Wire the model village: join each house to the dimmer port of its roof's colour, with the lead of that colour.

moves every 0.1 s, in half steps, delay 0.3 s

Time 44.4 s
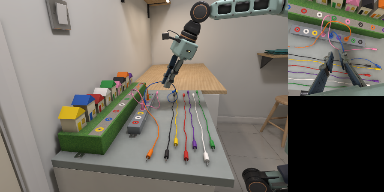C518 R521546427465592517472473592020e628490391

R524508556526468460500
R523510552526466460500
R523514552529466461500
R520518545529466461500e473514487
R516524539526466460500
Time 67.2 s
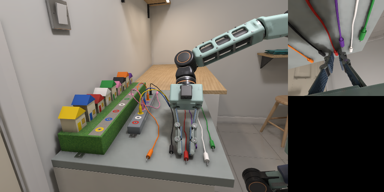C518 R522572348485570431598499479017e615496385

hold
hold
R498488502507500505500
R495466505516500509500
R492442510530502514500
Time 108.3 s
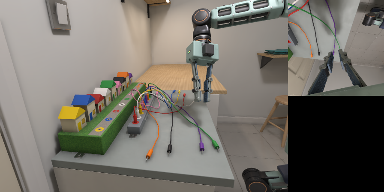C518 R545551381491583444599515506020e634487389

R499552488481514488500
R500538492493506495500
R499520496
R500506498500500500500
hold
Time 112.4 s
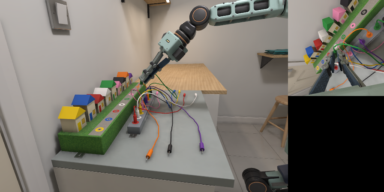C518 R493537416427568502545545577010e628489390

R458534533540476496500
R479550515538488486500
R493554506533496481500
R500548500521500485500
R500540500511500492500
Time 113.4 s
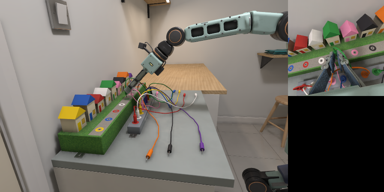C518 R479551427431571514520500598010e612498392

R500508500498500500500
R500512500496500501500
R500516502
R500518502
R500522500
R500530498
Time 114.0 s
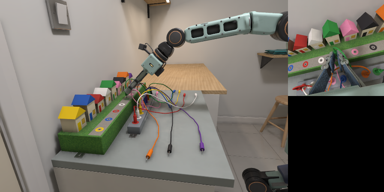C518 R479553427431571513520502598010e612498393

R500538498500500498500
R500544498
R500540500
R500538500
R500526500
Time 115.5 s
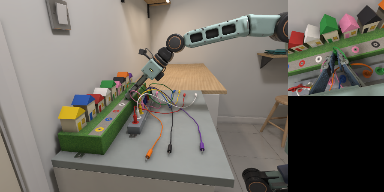C518 R479557427431571513520502598011e611499393

hold
hold
R520482496
R541458491
R561432489506492491500
R569426490513482477500
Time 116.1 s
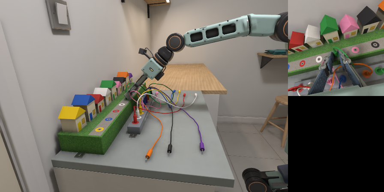C518 R480557427431571513521502598020e613497393

R573438497522474469500
R573462507525468462500
R576486519526466458500
R582504530528464457500
R587514535528464457500
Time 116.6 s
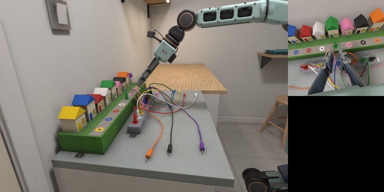C518 R499539425444582513501485599020e622493392

R587516535526466458500
R587518535526466458500
R589518536528466457500
R587518537528466457500
R585518535528466457500
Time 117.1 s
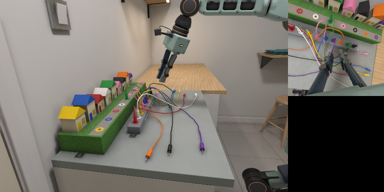C518 R520541432470593520464470588020e624492393

R585516535528466457500
R585516535528464457500
R583520536528464457500
R577524535526466460500
R564534532526466460500
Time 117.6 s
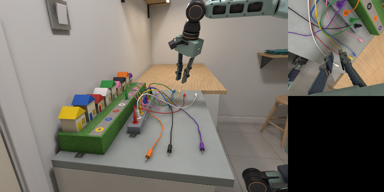C518 R543546442496592539427470562020e631489390

R549544529526468460500
R527552521523472464500
R512556516519476472500
R502550512512484481500
R502538508506492491500
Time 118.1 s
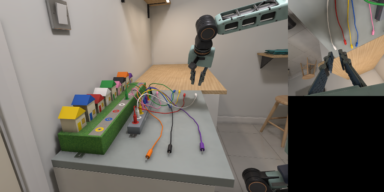C518 R561555451512578562405491529020e636487388

R501520504
hold
R500500500
hold
R501502504500500500497
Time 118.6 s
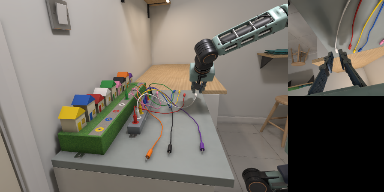C518 R562565453514571569402501519020e633488388

R505508522500502500500
R507514543500504500500
R510522555500504500500
R510526549498504500500
R507528533
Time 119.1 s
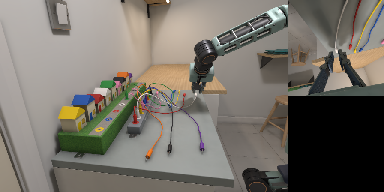C518 R562567458515571569402500521017e632488389

R503526514
R501516504
hold
R500500500
hold
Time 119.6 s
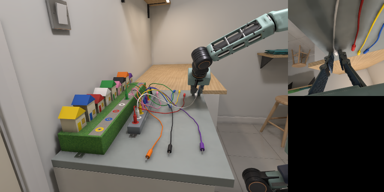C518 R564573466516572568403500522017e629489391

R500500500500500500482
hold
hold
hold
hold
hold
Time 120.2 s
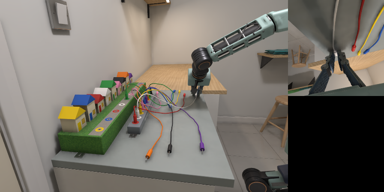C518 R564573466516572568403500522011e629489391

R500496498500500502500
R492476493494498509500
R483452489484498520500
R471428479474500532500
R454418467468500542500
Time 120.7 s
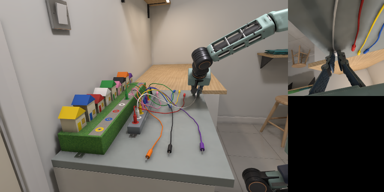C518 R563570465512574566402497522010e631489391

R436428448467504546500
R423444436469508547500
R415458428473512545500
R411462425473514545500
R406464422471514547500
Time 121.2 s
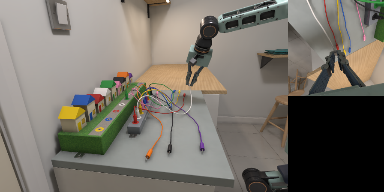C518 R549552454484588544410469529010e641486390

R409464425471514547500
R407466428471518547500
R404472432471524545500
R406480442472528541500
R409484448471532539500
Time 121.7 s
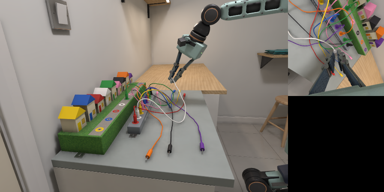C518 R524542433452584526435446553010e641486389

R410488453471536535500
R412492459470538533500
R411494464470538533500e448518476
R413494465470540531500e442522469
R417498466471540529500
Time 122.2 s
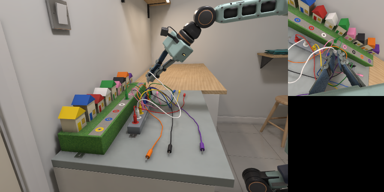C518 R496537419432569524481451585010e632488388

R422504469470538525500
R444520475464528516500
R467538487462518506500
R485546497461510498500
R495548497466502493500
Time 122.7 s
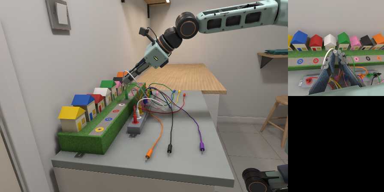C518 R478539411428563529517475595010e616495380

R502544500476500495500
R500536500489500496500
R500522500496500499500
hold
hold
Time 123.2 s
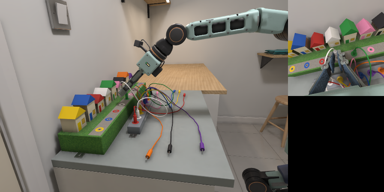C518 R476550410431571515521500598010e611498386

hold
R502506500
R502512500498500498500
R500514500
R500518500
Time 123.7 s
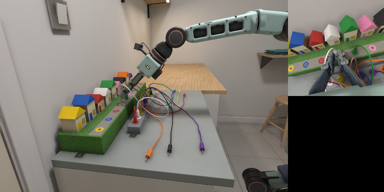C518 R476552410431571514521501598010e611498386

R500524500
R502530500
R502536500
R502544500
R500538498499500496500
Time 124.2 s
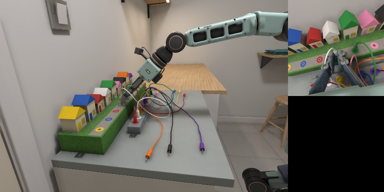C518 R476556410431571514521501598010e611498386

hold
R500524500
R500512500
R500504500
R500498500
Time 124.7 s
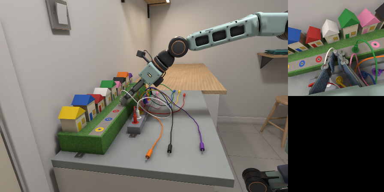C518 R476557410429569514521501598010e611498386

hold
R500498500
hold
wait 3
R500496500
hold
